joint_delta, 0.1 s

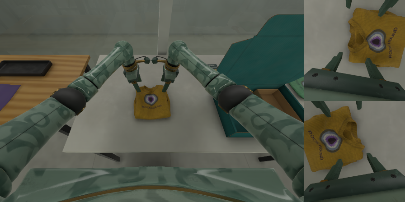R joints 63 7 -51 56 91 -109 -20, 569 -67 59, -6 21 -98, 100 2 -6, 74. L joints 61 7 -47 56 90 -111 -20, 568 73 58, -6 -22 -97, -100 1 6, 70. Torso joints 342. Base. Head 0 57. Camera 135 0 564, 54 0 -84, 0 -100 0

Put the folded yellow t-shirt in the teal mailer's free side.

R511472508422514502459500 L511476509425515505458500 B500500500 E500499
